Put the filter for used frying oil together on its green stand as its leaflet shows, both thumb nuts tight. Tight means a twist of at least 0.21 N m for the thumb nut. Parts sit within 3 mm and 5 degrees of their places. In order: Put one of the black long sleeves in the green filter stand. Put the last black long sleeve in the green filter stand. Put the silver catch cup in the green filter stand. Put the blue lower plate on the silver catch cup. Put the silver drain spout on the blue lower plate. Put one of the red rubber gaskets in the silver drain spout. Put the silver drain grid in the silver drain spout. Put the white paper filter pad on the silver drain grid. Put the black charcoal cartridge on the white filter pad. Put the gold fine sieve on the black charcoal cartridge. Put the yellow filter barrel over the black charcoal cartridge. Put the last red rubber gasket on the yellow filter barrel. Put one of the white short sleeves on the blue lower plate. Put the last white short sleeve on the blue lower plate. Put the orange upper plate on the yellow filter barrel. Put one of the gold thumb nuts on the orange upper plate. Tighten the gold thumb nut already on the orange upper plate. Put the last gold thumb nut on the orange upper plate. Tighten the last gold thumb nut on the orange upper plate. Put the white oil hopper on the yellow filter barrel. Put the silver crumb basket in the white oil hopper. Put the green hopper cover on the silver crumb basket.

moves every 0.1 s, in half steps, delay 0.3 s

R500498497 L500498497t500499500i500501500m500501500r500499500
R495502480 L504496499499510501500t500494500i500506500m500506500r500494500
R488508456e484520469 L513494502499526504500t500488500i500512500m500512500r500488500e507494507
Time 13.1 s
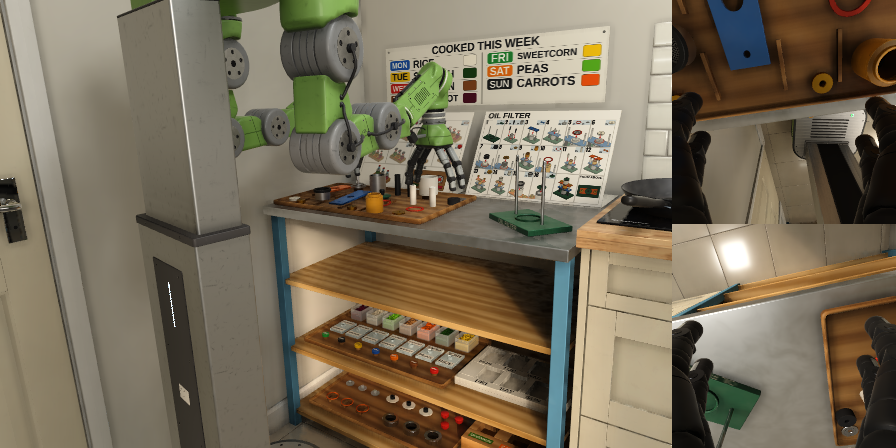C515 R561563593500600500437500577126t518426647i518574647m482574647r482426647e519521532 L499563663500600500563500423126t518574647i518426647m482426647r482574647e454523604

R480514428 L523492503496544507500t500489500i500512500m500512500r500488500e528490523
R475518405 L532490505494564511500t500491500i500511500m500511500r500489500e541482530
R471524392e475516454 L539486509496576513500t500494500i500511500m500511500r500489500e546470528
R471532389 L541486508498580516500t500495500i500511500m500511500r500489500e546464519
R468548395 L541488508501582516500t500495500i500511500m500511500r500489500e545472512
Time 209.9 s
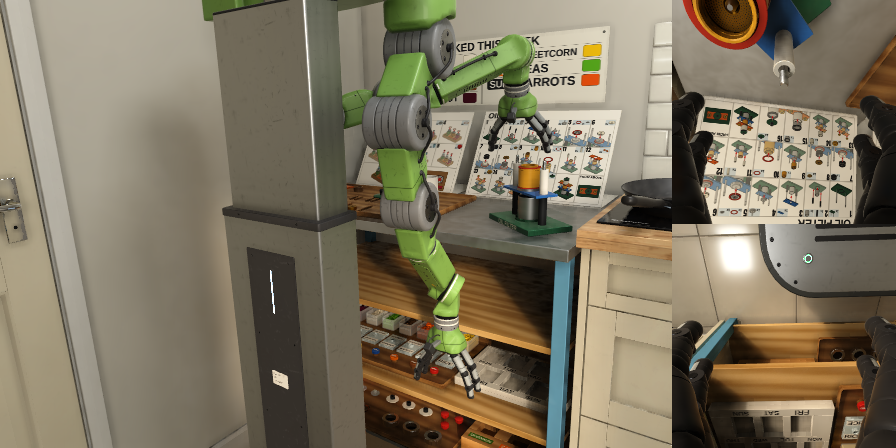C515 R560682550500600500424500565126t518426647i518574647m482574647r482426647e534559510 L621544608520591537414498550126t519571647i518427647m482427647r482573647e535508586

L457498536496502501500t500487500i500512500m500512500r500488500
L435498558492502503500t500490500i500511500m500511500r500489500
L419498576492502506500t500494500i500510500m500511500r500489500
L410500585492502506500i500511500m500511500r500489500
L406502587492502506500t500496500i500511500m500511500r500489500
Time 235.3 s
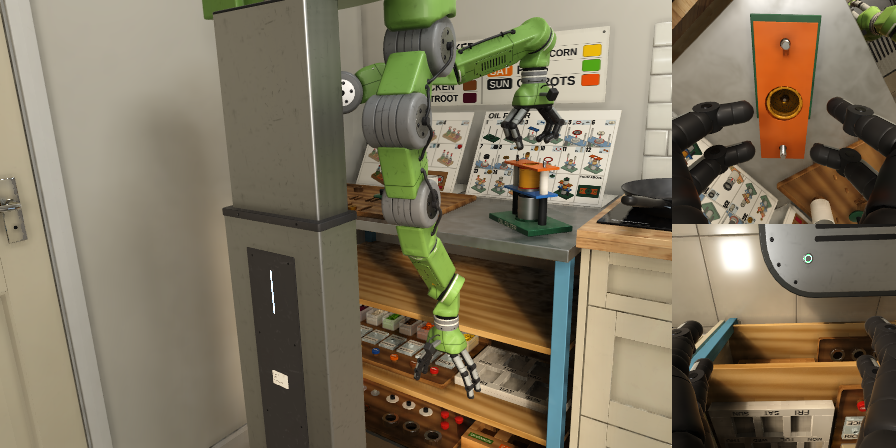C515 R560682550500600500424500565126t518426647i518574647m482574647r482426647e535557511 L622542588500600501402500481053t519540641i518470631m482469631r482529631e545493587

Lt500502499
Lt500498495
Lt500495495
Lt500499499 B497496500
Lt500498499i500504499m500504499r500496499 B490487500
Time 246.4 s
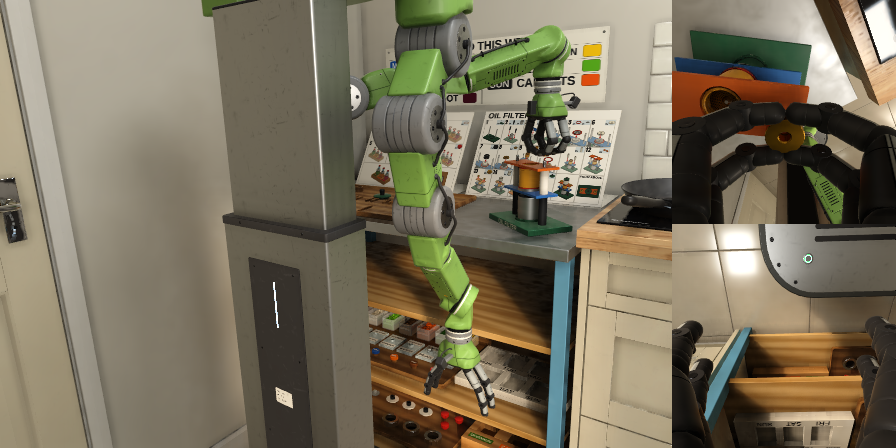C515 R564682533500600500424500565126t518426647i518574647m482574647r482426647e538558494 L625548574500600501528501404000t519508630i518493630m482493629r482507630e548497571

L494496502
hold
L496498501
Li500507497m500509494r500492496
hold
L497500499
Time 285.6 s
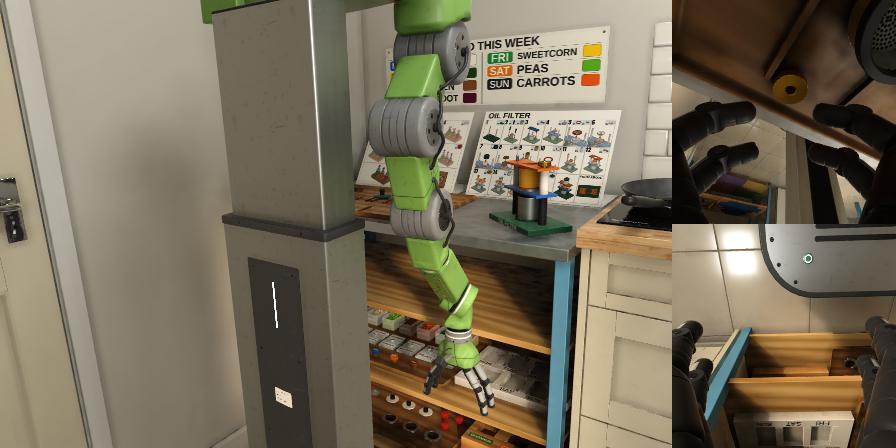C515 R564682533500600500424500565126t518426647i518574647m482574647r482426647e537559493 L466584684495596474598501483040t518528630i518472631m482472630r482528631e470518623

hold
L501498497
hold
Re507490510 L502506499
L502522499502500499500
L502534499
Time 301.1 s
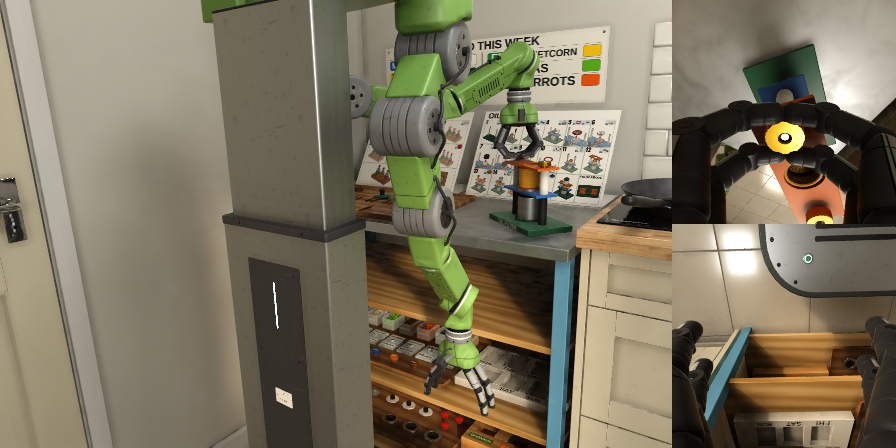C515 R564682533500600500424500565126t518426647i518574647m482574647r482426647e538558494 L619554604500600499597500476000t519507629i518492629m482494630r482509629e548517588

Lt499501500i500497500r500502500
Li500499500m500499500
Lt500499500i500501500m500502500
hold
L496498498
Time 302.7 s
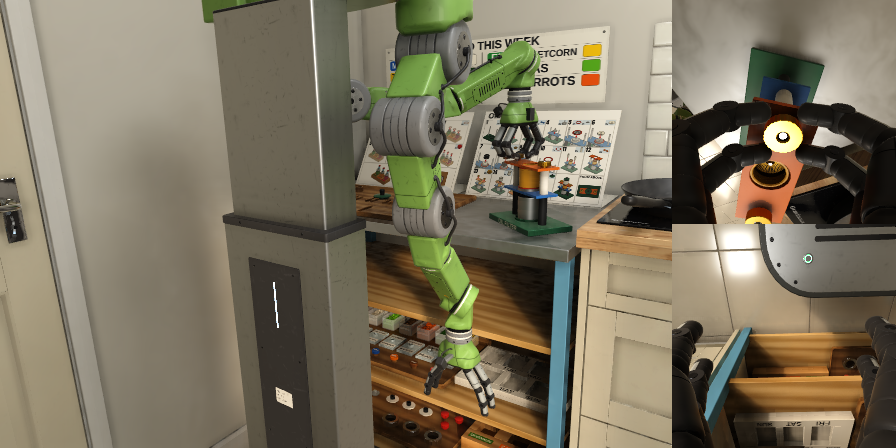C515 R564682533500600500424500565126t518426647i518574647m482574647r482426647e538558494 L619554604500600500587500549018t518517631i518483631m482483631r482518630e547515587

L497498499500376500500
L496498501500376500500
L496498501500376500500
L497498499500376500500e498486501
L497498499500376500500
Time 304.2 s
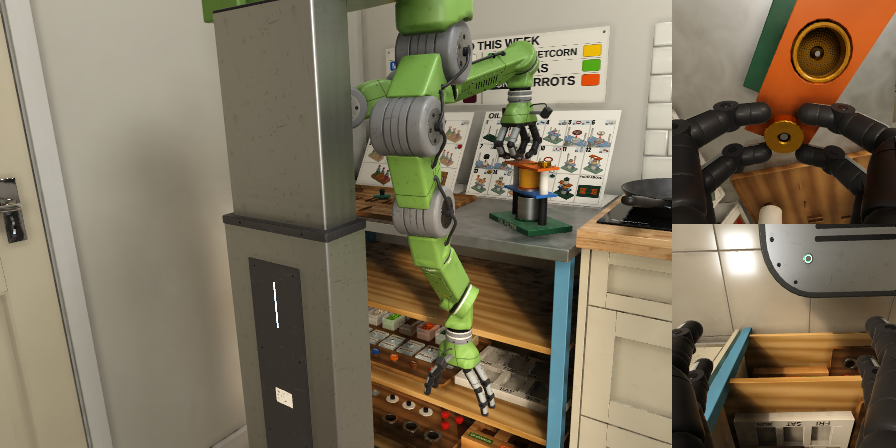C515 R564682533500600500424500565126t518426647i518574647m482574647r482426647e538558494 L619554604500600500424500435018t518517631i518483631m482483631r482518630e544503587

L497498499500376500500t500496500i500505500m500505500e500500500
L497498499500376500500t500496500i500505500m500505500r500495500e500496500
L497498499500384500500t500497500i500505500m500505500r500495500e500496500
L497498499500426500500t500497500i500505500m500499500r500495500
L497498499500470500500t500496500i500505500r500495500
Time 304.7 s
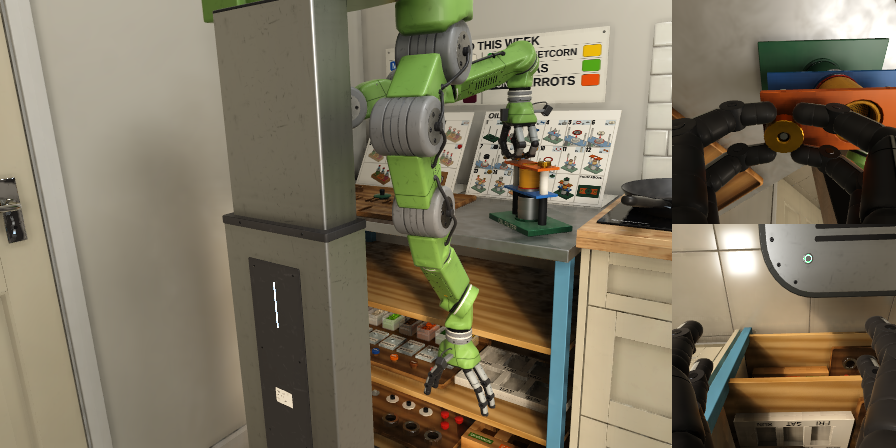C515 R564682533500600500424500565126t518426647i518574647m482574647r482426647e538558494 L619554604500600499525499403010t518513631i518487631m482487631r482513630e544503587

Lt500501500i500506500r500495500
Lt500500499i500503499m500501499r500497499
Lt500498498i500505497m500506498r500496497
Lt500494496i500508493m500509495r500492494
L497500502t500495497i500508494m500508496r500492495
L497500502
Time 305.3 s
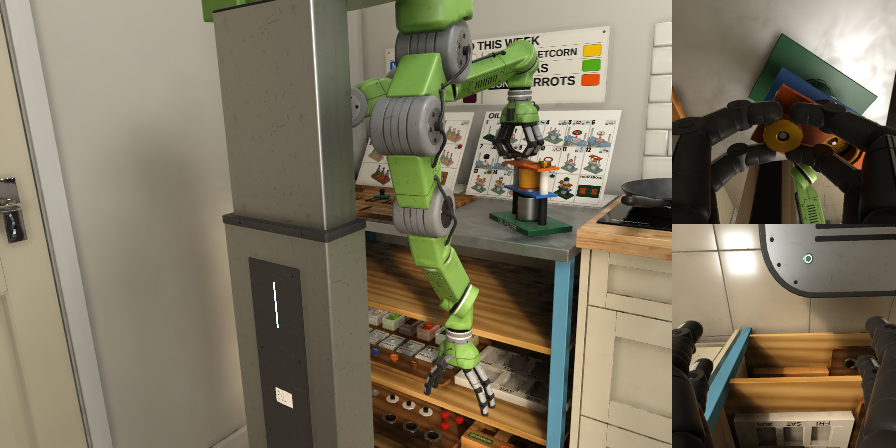C515 R564682533500600500424500565126t518426647i518574647m482574647r482426647e538558494 L619553604500600499565500424004t518511631i518491632m482486631r482509632e544502587

hold
Lt500496498i500508496m500507497r500492496
L498498501i500507496m500506497
Li500508496m500507497
L498498501502528499500t500495497i500509495m500508495r500490494
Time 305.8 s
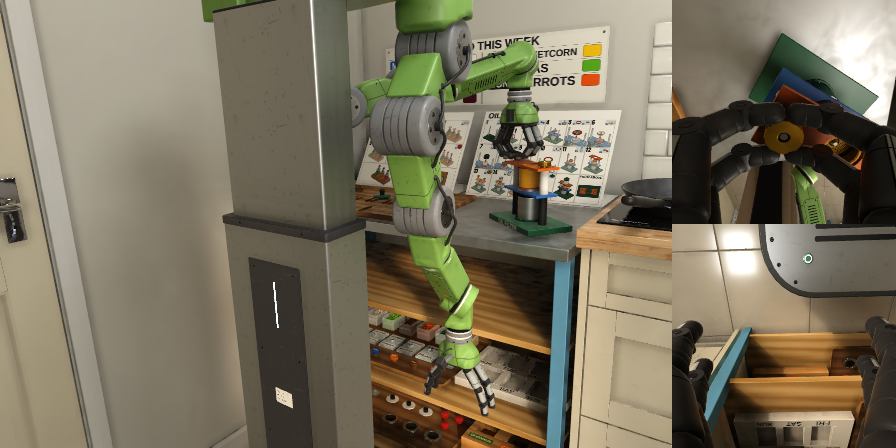C515 R564682533500600500424500565126t518426647i518574647m482574647r482426647e538558494 L619554604500600499565500424000t518509629i518493630m482490629r482508630e544502587

L498498501502574499500m500509495
L498498501500610500500
L498498501500624500500e506522501
L498498501499626498500m500508496
L498498501499626498500
L498498501500626500500
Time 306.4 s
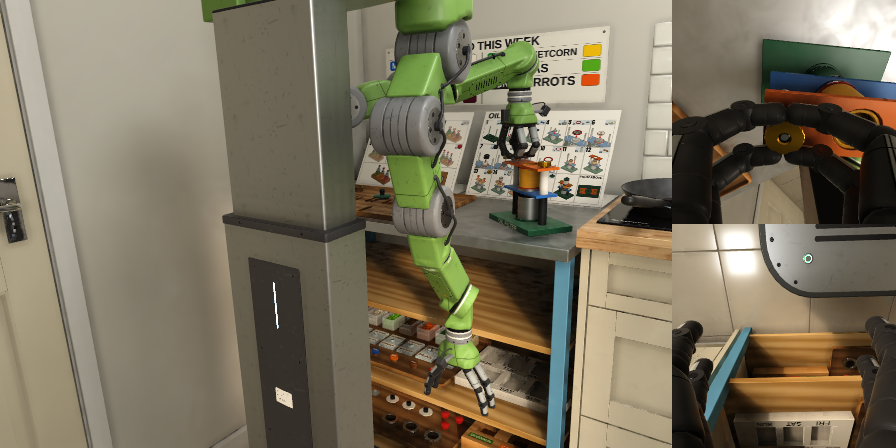C515 R564682533500600500424500565126t518426647i518574647m482574647r482426647e538558494 L619554604500600500526500403000t519508629i518494629m482491629r482508630e545504587

L497498499500626500500
L497498499500626500500
L497498502500626500500
L497498502500624500500
L497498502500624500500
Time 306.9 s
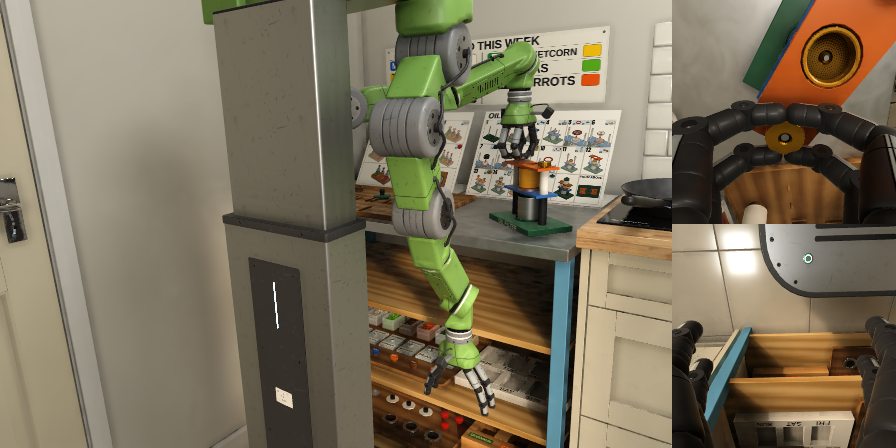C515 R564682533500600500424500565126t518426647i518574647m482574647r482426647e538558493 L619554604500600500425500434000t519508629i518494629m482492629r482508630e546509587

L497498502499624498500
L497498502499626498500
L497498502500624500500
L497498502502624499500
L499498503502626499500
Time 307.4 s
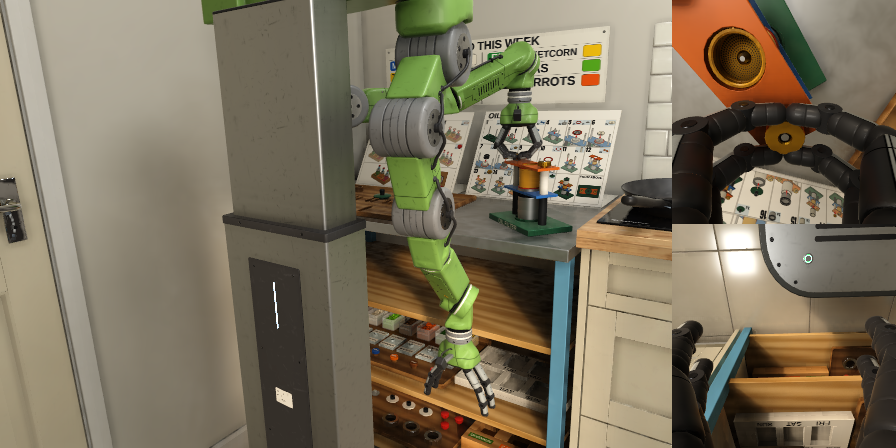C515 R564682533500600500424500565126t518426647i518574647m482574647r482426647e538558493 L619554604500600499413501549000t519508629i518494629m482492629r482508629e546513587

L499498503500626500500
L499498503500624500500
L499498503500624500500
L498498501500624500500
L498498501500624500500
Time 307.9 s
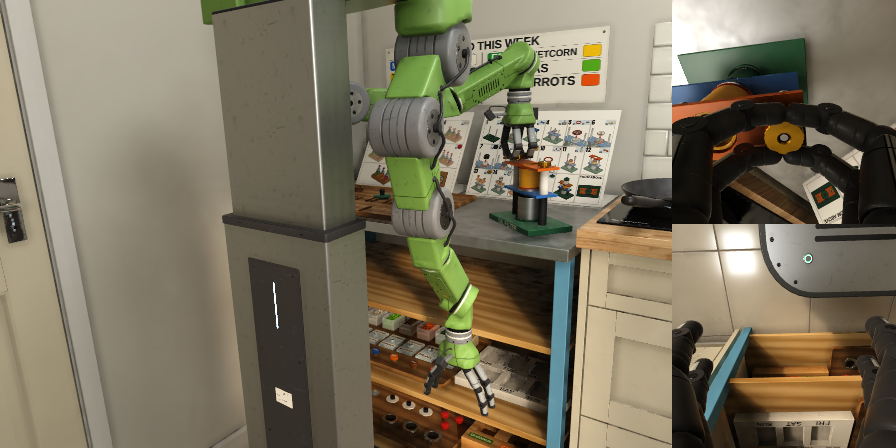C515 R564682533500600500424500565126t518426647i518574647m482574647r482426647e538558493 L619554604500600500506500600000t519508629i518494629m482491629r482507629e547515587

L498498501499624498500
L498498501499626498500
L498498501502626499500t500496498i500508496m500507496r500492496
L498498501502624499500t500502500i500500499m500501499r500499499
L498498501500598500500t500508502i500492501m500495501r500507501
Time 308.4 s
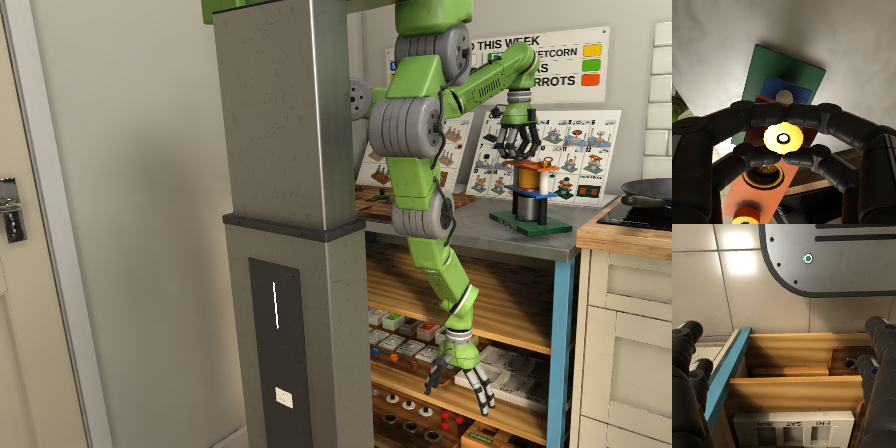C515 R564682533500600500424500565126t518426647i518574647m482574647r482426647e538558493 L619554604500600499592500539000t519507629i518494629m482491629r482507629e548516588

L498498501500552500500t500509502i500490501m500493501r500510501
Lt500508502i500491501m500492502r500509501
Lt500503500i500494500m500494501r500508500
Li500498500m500496501r500503500
Lm500499500r500499500
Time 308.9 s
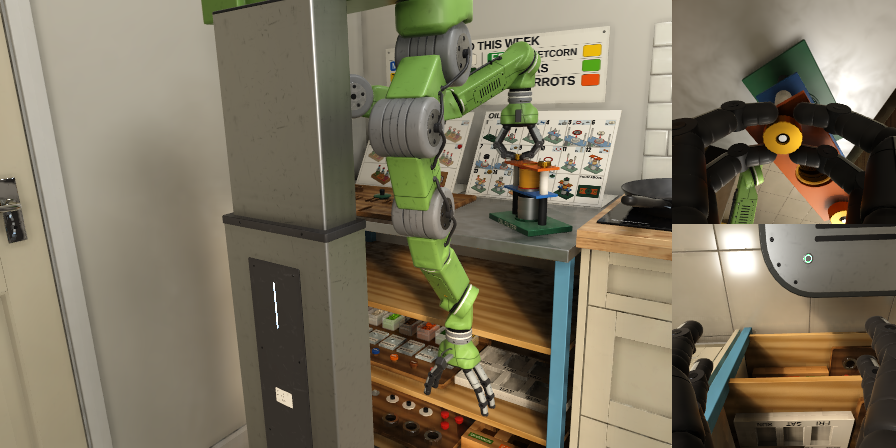C515 R564682533500600500424500565126t518426647i518574647m482574647r482426647e538558493 L619554604500600500593500462013t519515631i518486630m482486630r482514630e548517588

Lm500501500r500498500
L495496496
hold
hold
hold
L496498501500450500500
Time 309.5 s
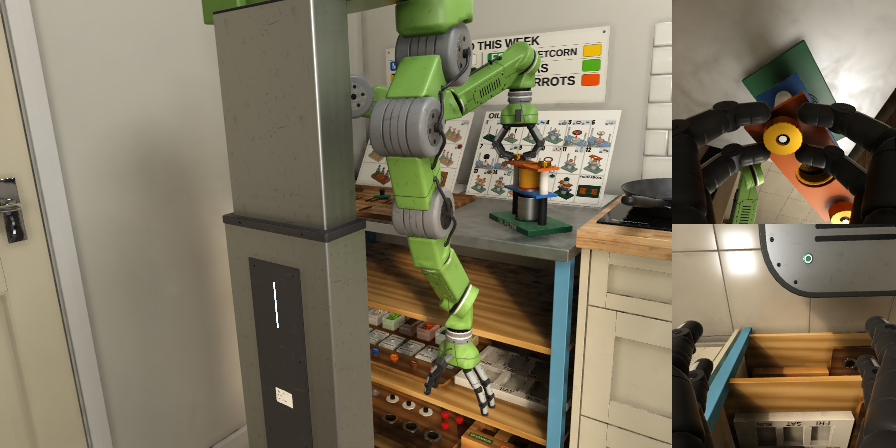C515 R564682533500600500424500565126t518426647i518574647m482574647r482426647e538558493 L619554604500600500593500463018t519517630i518483631m482482631r482517630e548517587

L496498501500400500500
L496498501500378500500
L497498499499378498500
L496498501500376500500
L496498501500376500500
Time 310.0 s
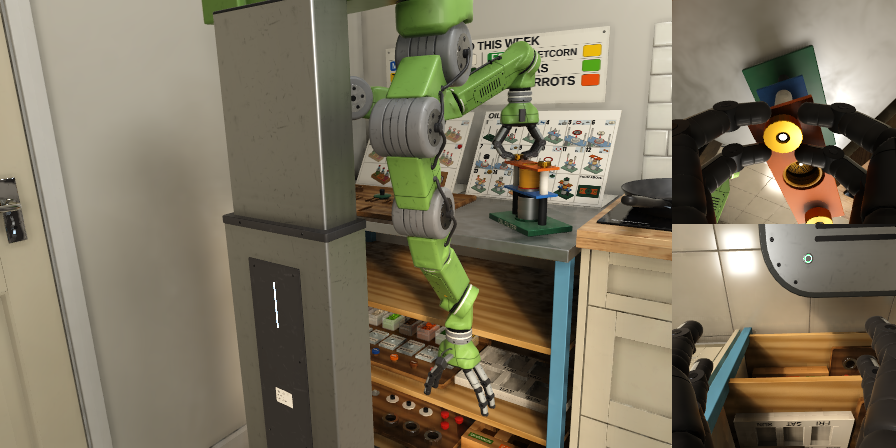C515 R564682533500600500424500565126t518426647i518574647m482574647r482426647e538558493 L619554604500600500600500496018t519517630i518483631m482483631r482517630e548517587

L496498498500376500500
L496500498500376500500
L497498499500376500500
L496498501500376500500
L496496501499376498500
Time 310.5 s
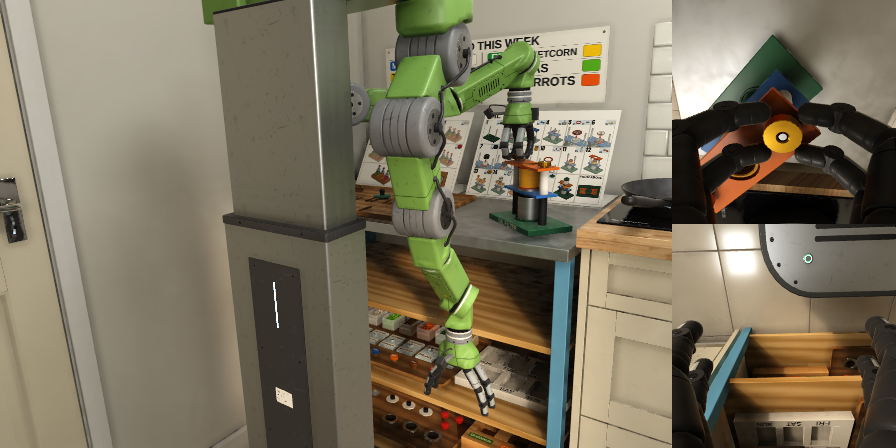C515 R564682533500600500424500565126t518426647i518574647m482574647r482426647e538558493 L619554604500600500548500588018t519517630i518483631m482483631r482517630e547514587

L497498499499376498500
L497498499498376501500
L497498499498376501500
L496498501500376500500
L496498501500376500500
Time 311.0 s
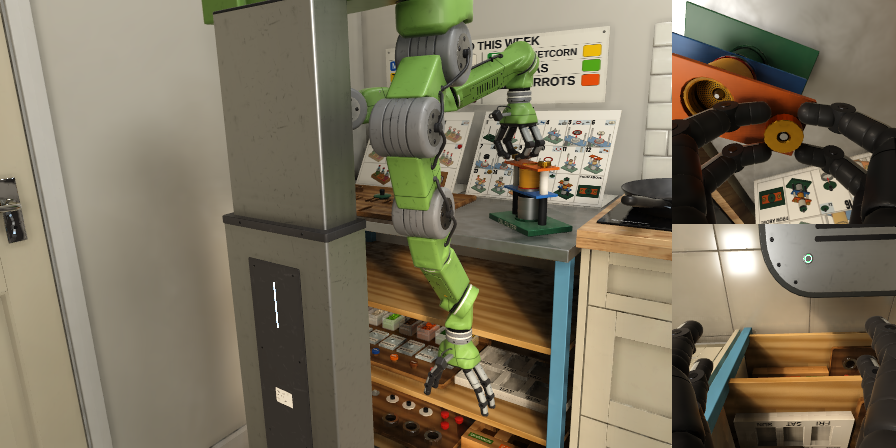C515 R564682533500600500424500565126t518426647i518574647m482574647r482426647e538558493 L619554604501600500442500582018t519517630i518483631m482483631r482517630e545510587

L497498499500378500500
L497498499500378500500
L497498499500376500500
L497496499500376500500
L497498499500376500500
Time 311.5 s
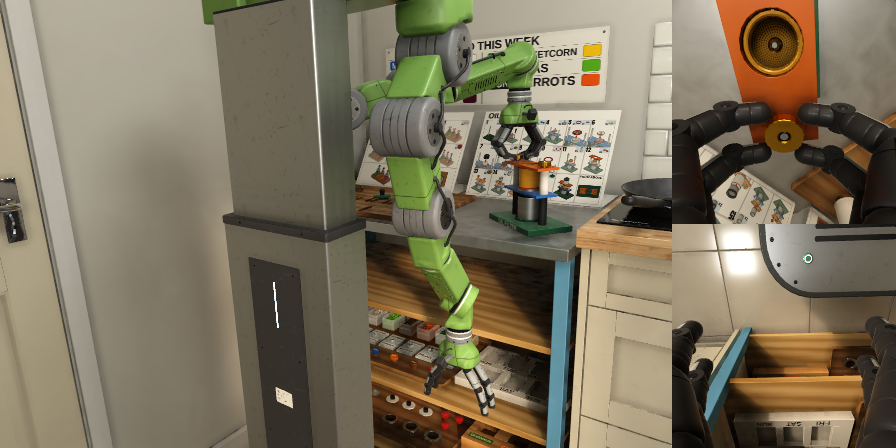C515 R564682533500600500424500565126t518426647i518574647m482574647r482426647e538558493 L619554604500600500401500484018t519517630i518483631m482483631r482517630e544502587

L497498499500376500500t500498500i500503500m500503500r500497500
L496498501500376500500t500496500i500505500m500505500r500495500
L496498501500376500500t500496500i500505500m500505500
L497498499500376500500t500496500i500505500m500505500r500495500
L497498499500384500500t500497500i500505500m500505500r500495500
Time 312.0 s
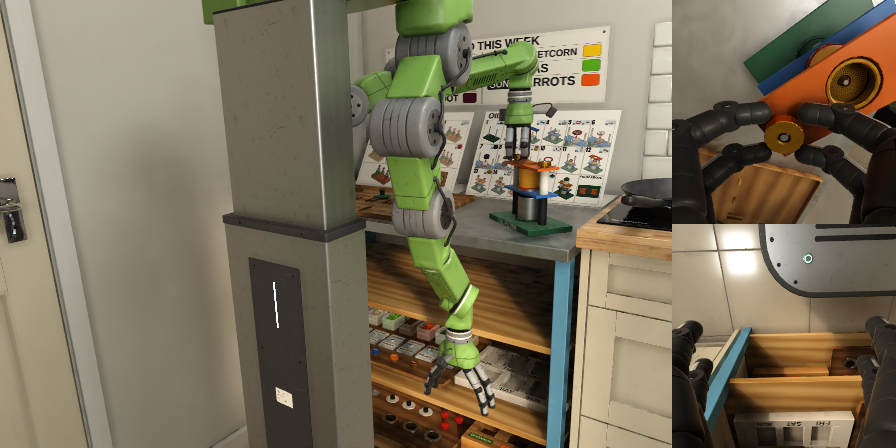C515 R564682533500600500424500565126t518426647i518574647m482574647r482426647e538558493 L619554604500600499460499408018t519517630i518483631m482483631r482517630e544496587

L497498499502426499500t500497500i500505500m500503500r500500501
L497498499500470500500t500496500i500501500m500500499r500501500
Lt500500499i500502499m500503498r500498499
Lt500499498i500505497m500507496r500492496
Lt500498497i500508495m500510495r500490495
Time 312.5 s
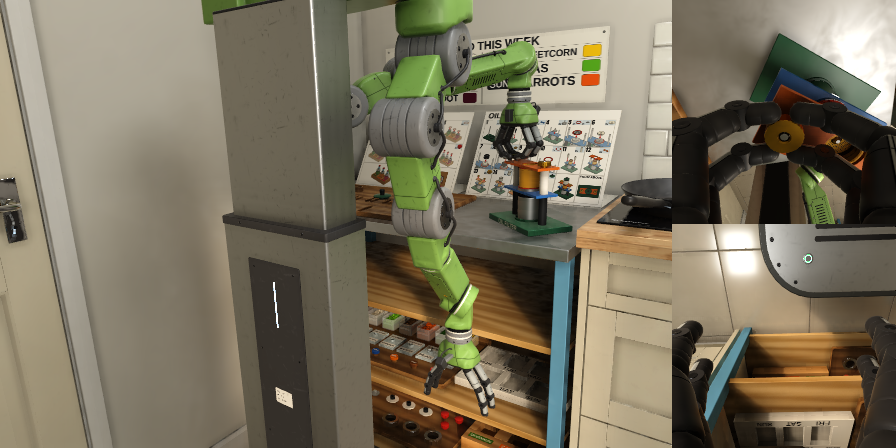C515 R564682533500600500424500565126t518426647i518574647m482574647r482426647e538558493 L619554604500600500563499422005t519511631i518490631m482489631r482510631e543496587

Lt500497498
Re500498500 L497496499502528499500t500496498i500508495m500508495r500491495e503520501
L497496499502574499500i500507496
L497496499500610500500i500508495m500508495r500490494
L497496499500622500500
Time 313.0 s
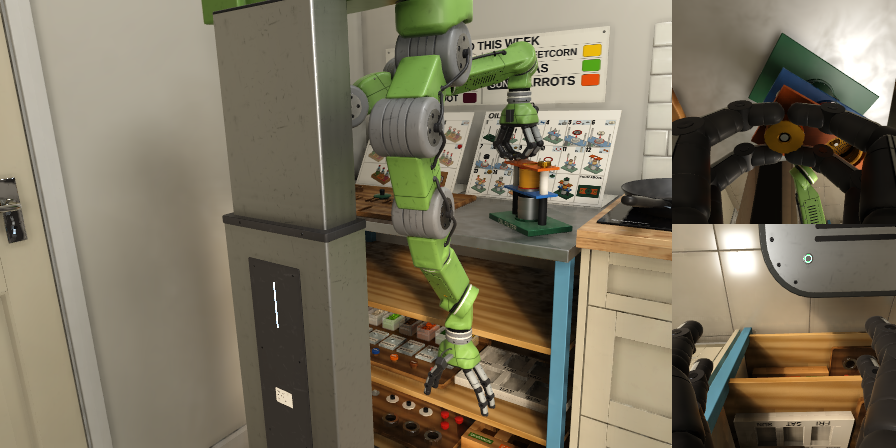C515 R564682533500600500424500565126t518426647i518574647m482574647r482426647e538558493 L619554604500600499565499424002t519510629i518492630m482491630r482509630e543496587

L497496499499624498500t500495498i500510495m500509496r500489495
L497496499499626498500r500489494
L497496499500626500500
L497498499502624499500m500509495
L497498499502624499500t500495497m500510494r500490494
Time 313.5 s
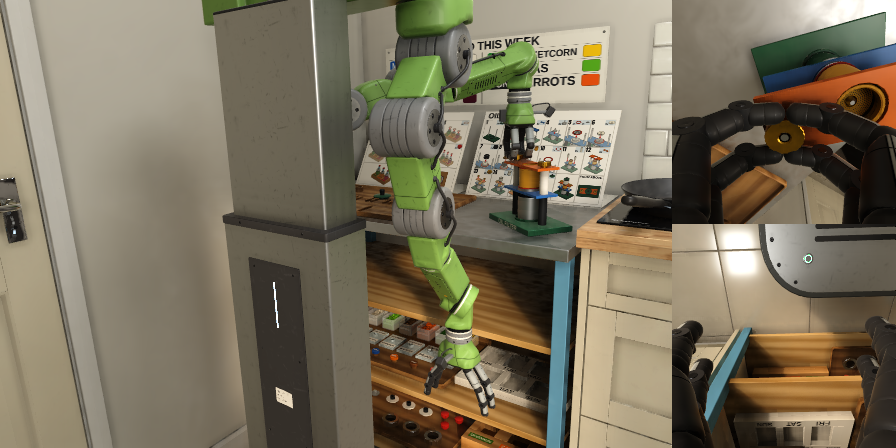C515 R564682533500600500424500565126t518426647i518574647m482574647r482426647e538558493 L619554604500600500492500400000t519509629i518493630m482492630r482508630e544502587

L497498499500624500500
L497498499500624500500
L497498499500624500500
L496498501500624500500
L496498501500624500500
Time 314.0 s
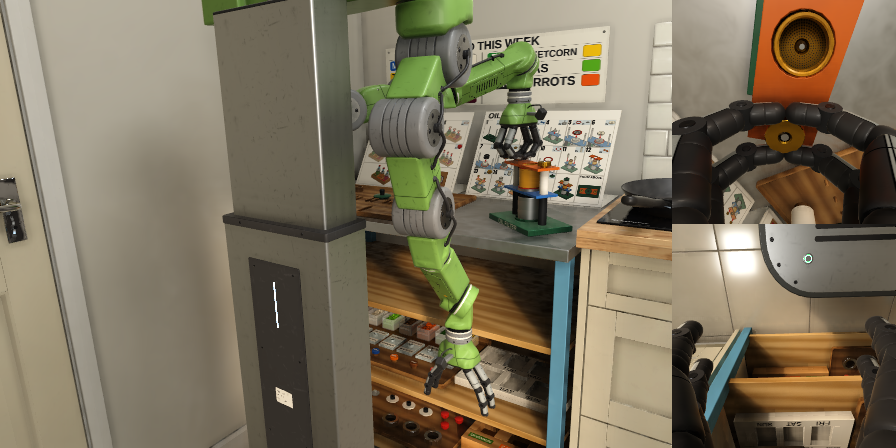C515 R564682533500600500424500565126t518426647i518574647m482574647r482426647e538558493 L619554604500600500407500463000t519508630i518493630m482493630r482508630e545507587

L496498501500624500500
L496498501500624500500
L496498501500624500500
L496498501500626500500
L496498501500624500500
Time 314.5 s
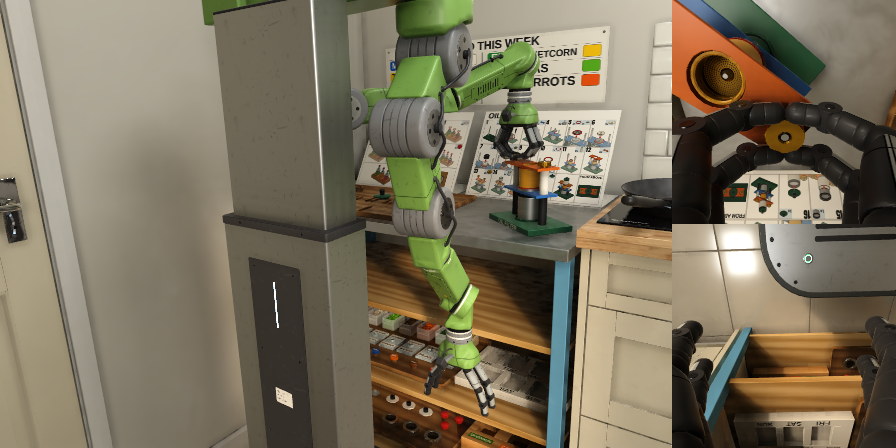C515 R564682533500600500424500565126t518426647i518574647m482574647r482426647e538558493 L619554604500600500426500567000t519508630i518493630m482493630r482508630e546511587

L498498501499624498500
L498498501499624498500
L498498501501624497500
L498498501502624499500
L498498501500624500500
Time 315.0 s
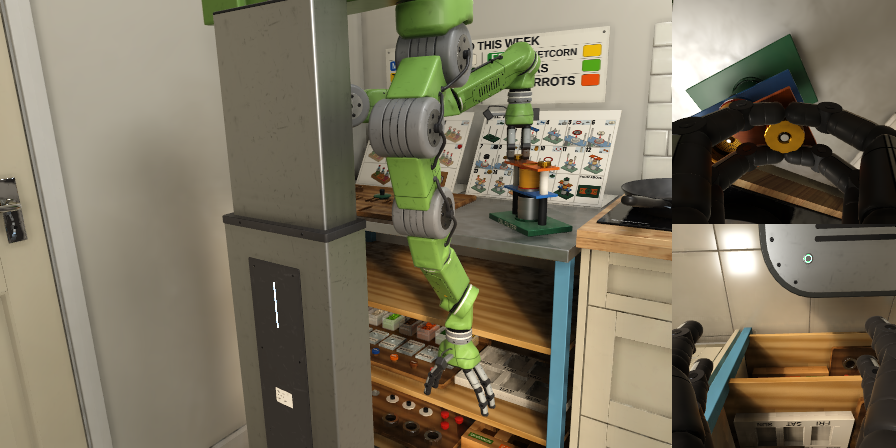C515 R564682533500600500424500565126t518426647i518574647m482574647r482426647e538558493 L619554604500600499538501592000t519508630i518493630m482493630r482508630e547514587

L498498501500624500500t500496498i500509495m500508495r500491495
L498498501499624498500t500502499i500502498m500501498r500498498
L498498501499598498500t500507501i500493500m500493500r500506500
L497498499500550500500t500509502i500491501m500490501r500509501
Lt500508502i500491501m500490501r500509501
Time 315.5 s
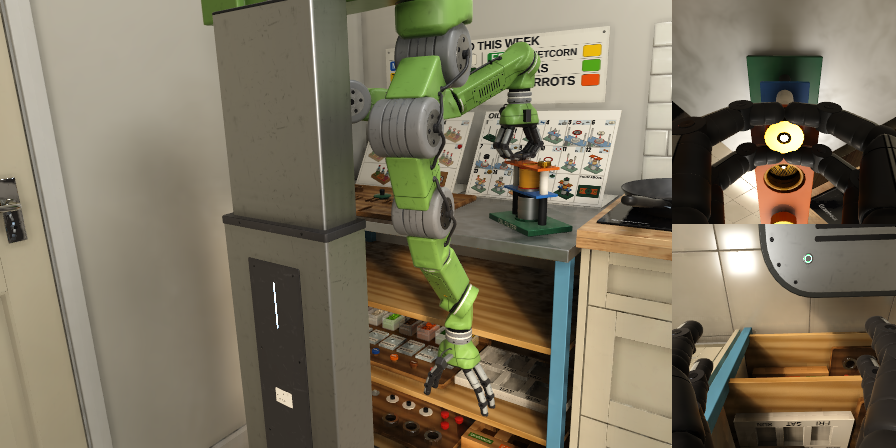C515 R564682533500600500424500565126t518426647i518574647m482574647r482426647e538558493 L619554604500600500600500507000t519508629i518493630m482493630r482508630e548516587

L497498499t499504500i500494500m500492500
Li500498500m500497500r500502500
L496498501499474498500m500501500
L494498499500426500500t500499500i500501500
L494498499500390500500
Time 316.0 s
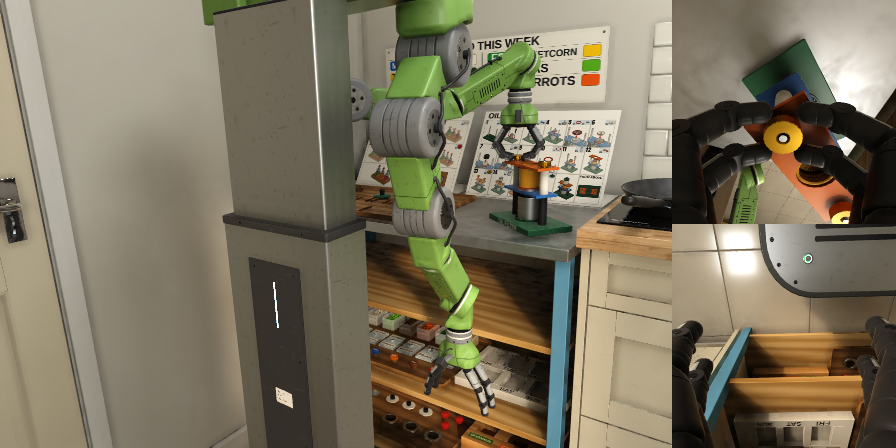C515 R564682533500600500424500565126t518426647i518574647m482574647r482426647e538558493 L619554604500600500593500463018t519517631i518483631m482483631r482516631e548517587

L497498499500378500500
L497500499500376500500
L497498499500376500500
L496498498500376500500
L497498499500376500500e498490501
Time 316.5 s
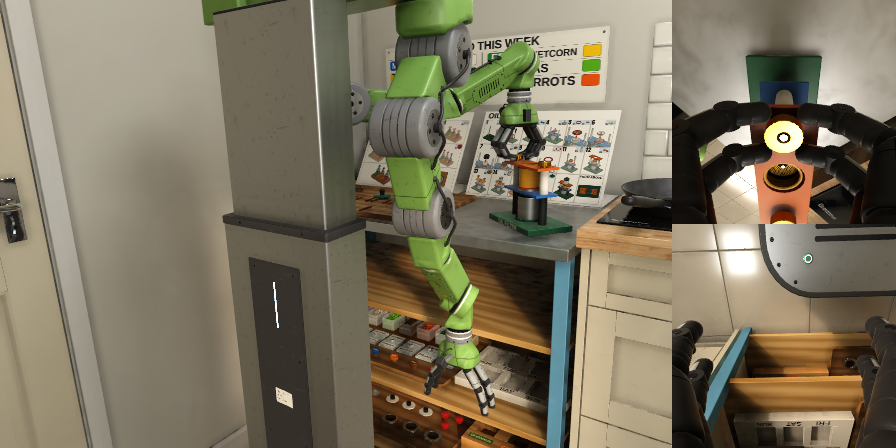C515 R564682533500600500424500565126t518426647i518574647m482574647r482426647e538558493 L619554604500600500596500528018t518517630i518483631m482483631r482517631e547516587

L497498499500376500500
L497498499500376500500
L496496501500376500500
L496498501498376501500
L496498501500376500500e497482502
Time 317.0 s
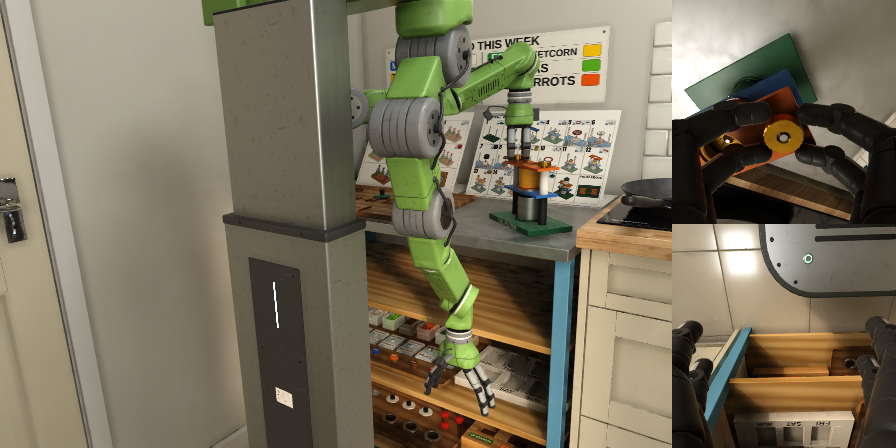C515 R564682533500600500424500565126t518426647i518574647m482574647r482426647e538558493 L619554604500600500517500599018t518517630i518483631m482483631r482517631e546513587

L497498499500376500500
L497498499500376500500
L497498499499376498500
L496498501500378500500e496484501
L496498501500376500500e500494500
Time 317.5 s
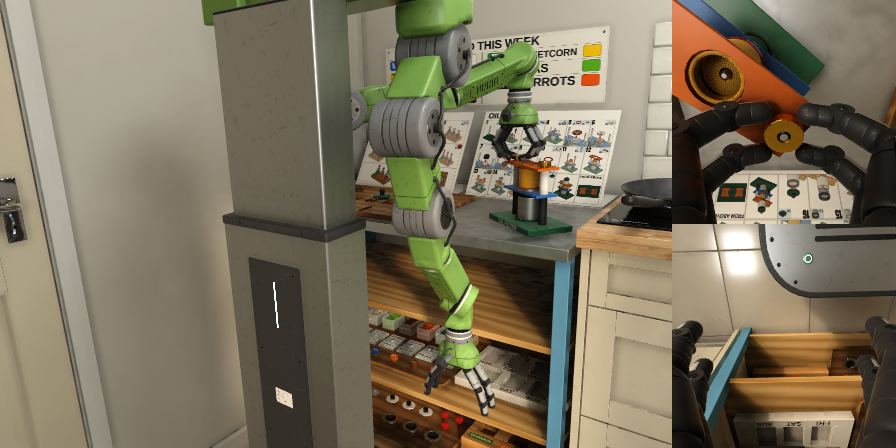C515 R564682533500600500424500565126t518426647i518574647m482574647r482426647e538558493 L619554604500600500419500558018t518517630i518483631m482483631r482517631e545507587

L497498499500376500500e500500500
L497498499500376500500e500502500
L497498499500376500500e500500500
L497498499500376500500e500502500
L497498499500376500500t500496500i500505500m500505500r500495500e500502500
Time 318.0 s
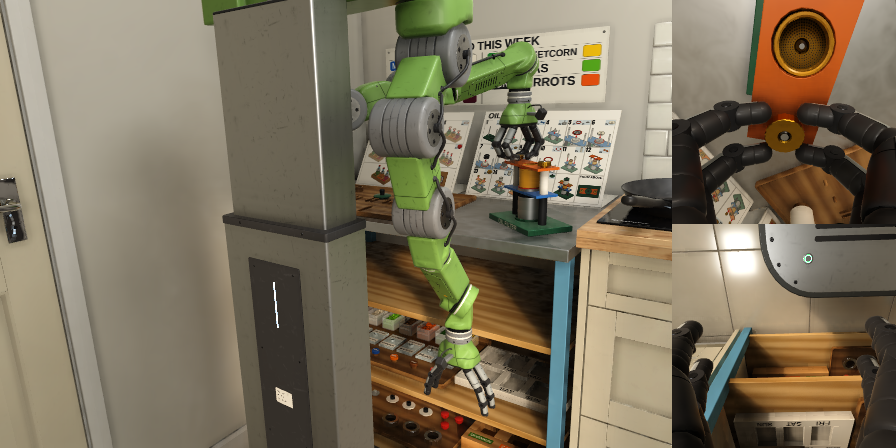C515 R564682533500600500424500565126t518426647i518574647m482574647r482426647e538558493 L619554604500600500412500453018t518517630i518483631m482483631r482517631e544504587

L497498499500376500500e500498500
L497498499500376500500t500496500i500505500m500505500r500495500e498498501
L496498498500376500500t500497500i500505500m500505500r500495500
L496498498500402500500t500497500i500505500m500500499r500499500
L497498499500450500500t500499500i500502500m500499500r500501500
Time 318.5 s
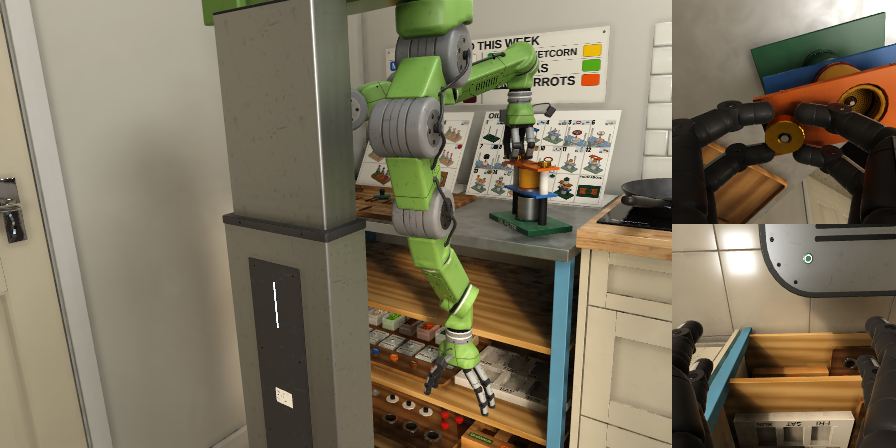C515 R564682533500600500424500565126t518426647i518574647m482574647r482426647e538558493 L619554604500600500503500400011t518514630i518486631m482486631r482514631e545504587

Lt500500499i500503498m500504498r500496498
Lt500498498i500506496m500509496r500492496
L496498501502500499500t500497498i500506496r500492496
hold
L497496499
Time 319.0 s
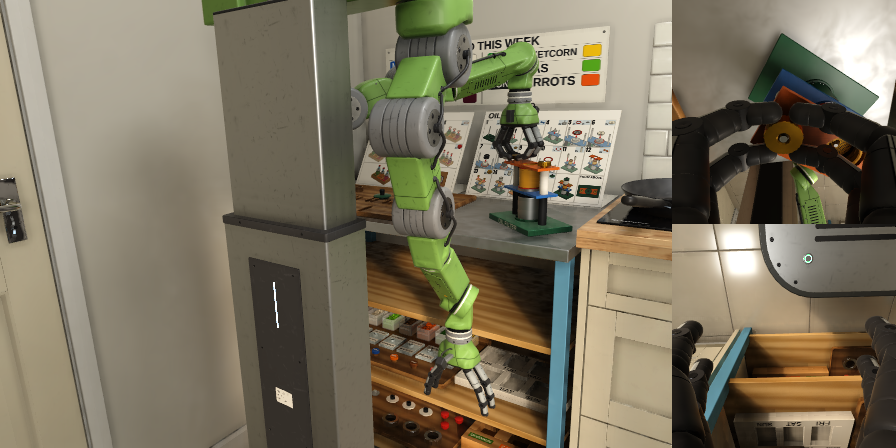C515 R564682533500600500424500565126t518426647i518574647m482574647r482426647e538558493 L619554604500600499565499424004t518511630i518491631m482488631r482512631e544501587

L497496499500528500500
L497496499500574500500
L497496499500610500500
L497496499500622500500t500498498i500505496m500506496r500493496
L497496499499624498500i500506496m500507496r500492496
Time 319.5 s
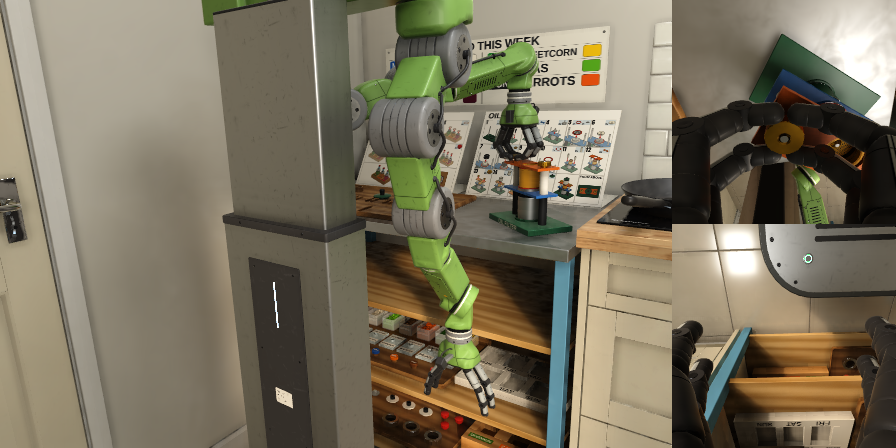C515 R564682533500600500424500565126t518426647i518574647m482574647r482426647e538558493 L619554604500600500564500423002t518510629i518492630m482491630r482510630e544502587

L497496499499626498500t500497498i500507495m500508495r500491495
L497496499500626500500
L497496499502624499500
L497496499499624498500
L497496499499624498500
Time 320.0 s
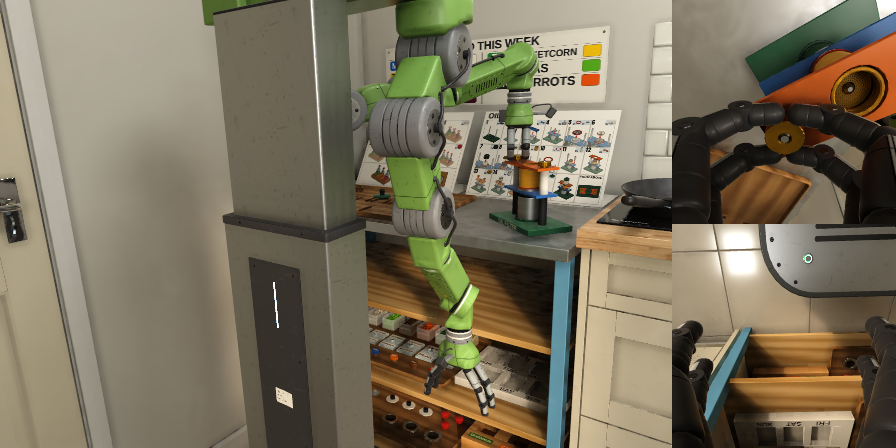C515 R564682533500600500424500565126t518426647i518574647m482574647r482426647e538558493 L619555604500600499470499405001t518509629i518492629m482491629r482510630e545506587

L496496501500624500500
L496496501502624499500
L496496501500624500500
L496496501500624500500
L496496501500624500500
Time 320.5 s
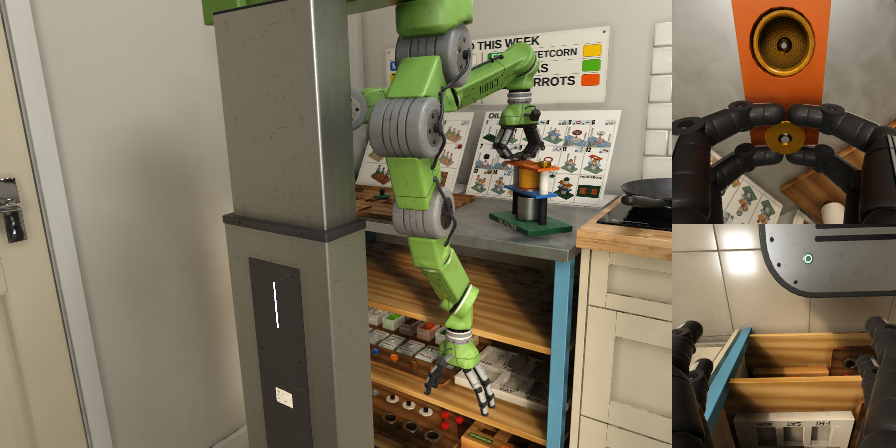C515 R564682533500600500424500565126t518426647i518574647m482574647r482426647e538558493 L619555604500600499400500496001t518509629i518493629m482492629r482509630e546511587

L497496499499624498500
L497496499500624500500
L497496502500624500500
L498496501500624500500
L498496501499624498500i500507496
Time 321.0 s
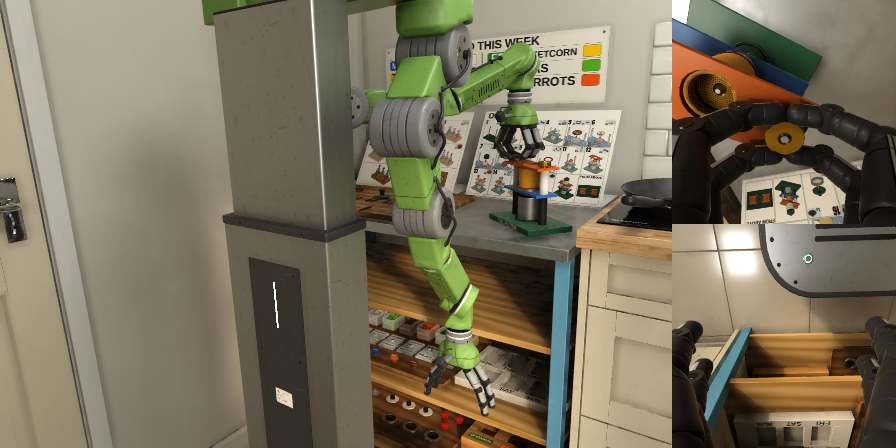C515 R564682533500600500424500565126t518426647i518574647m482574647r482426647e538558493 L619555604500600500443500582001t518509629i518493629m482492629r482509630e547514587

L497496499501624497500
L497496499502624499500
L498496501500624500500
L497496499500624500500
L497496499500624500500t500499498i500506496m500506496r500494496
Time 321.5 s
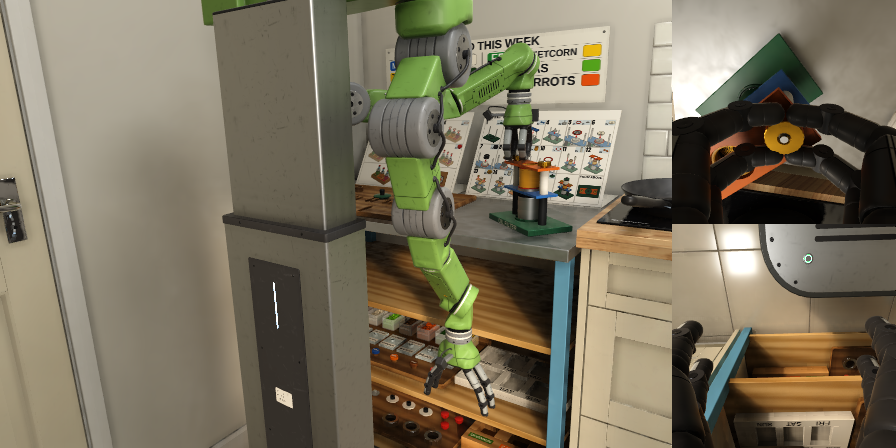C515 R564682533500600500424500565126t518426647i518574647m482574647r482426647e538558493 L619555604500600499558500581001t518509629i518492629m482492629r482509629e547517587

L497496499500624500500t500502500i500500499m500500499r500499498
L497496499499598498500t500507502i500493501m500493501r500506501
L497496499499550498500t500507502i500491501m500491501r500508501
L497496499500514500500t500507502i500491501m500491501r500508501
Lt500503501m500493502r500505501
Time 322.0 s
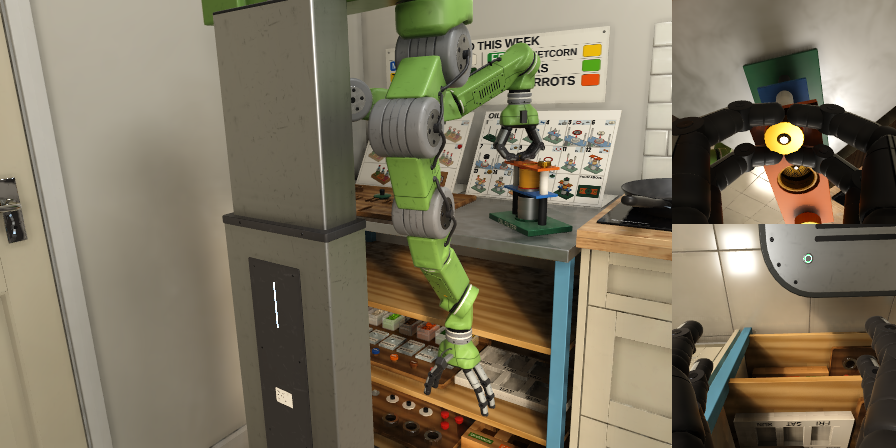C515 R564682533500600500424500565126t518426647i518574647m482574647r482426647e538558493 L619555604500600500599500484002t518510628i518492629m482492629r482509629e548518587

Lt500501500i500498500m500498500r500501500
L496500501500472500500i500501500m500501500
L496500501500426500500
L496500501500390500500
L494498499500378500500
